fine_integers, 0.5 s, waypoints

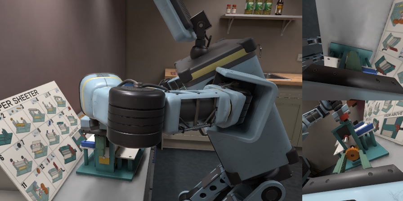R 417 -79 74, 7 99 -13, 96 -10 -27, 38. L 448 220 111, -1 -1 -100, 99 -11 -1, 0. Base. Camera 256 834 471, 5 -96 -27, -100 -6 3
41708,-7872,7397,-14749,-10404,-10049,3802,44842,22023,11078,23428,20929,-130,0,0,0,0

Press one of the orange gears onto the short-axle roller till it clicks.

41856,-7276,7413,-14800,-10486,-10048,2442,44865,21666,11127,23336,21032,-132,10,3,-7,3
